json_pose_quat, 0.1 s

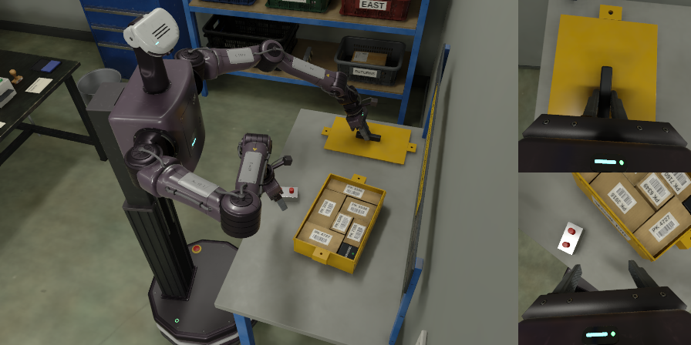R 381 -31 152, 25 15 -96, 53 -85 0, 86. L 695 427 31, 46 -11 -88, -22 -98 0, 20. Base. Camera 540 -978 1305, -15 67 -73, 99 14 -7
{"right": {"position": [0.381, -0.031, 0.152], "rotation": [0.040, -0.950, -0.275, -0.143], "gripper": 0.086}, "left": {"position": [0.695, 0.427, 0.031], "rotation": [0.028, 0.964, -0.107, 0.240], "gripper": 0.020}, "base": [0.000, 0.000, 0.000]}

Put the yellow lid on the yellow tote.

{"left": {"position": [0.694, 0.428, 0.032], "gripper": 0.000}}
